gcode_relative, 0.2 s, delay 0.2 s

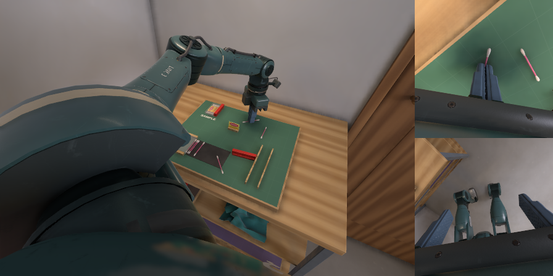R 338 -98 261, 0 0 -100, 0 -100 0, 110. L 542 493 33, -1 0 -100, -33 -94 0, 1. Base. Head 58 43. Camera 73 70 500, 39 62 -68, 85 -53 0

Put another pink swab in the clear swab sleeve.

T2 G91 G1 X-24.7 Y-3.0 Z17.4 A0.0 B0.0 C5.5 S0.0
